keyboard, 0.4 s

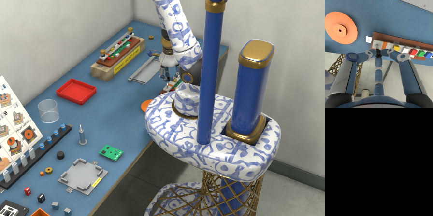R 31 1171 1612, -1 100 10, 72 -6 69, 12, tips 0 -15 146, 13 6 146, -11 6 146. Base. Camera 1275, 0 64 77, 100 0 0

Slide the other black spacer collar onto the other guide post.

> a2 f7 x12
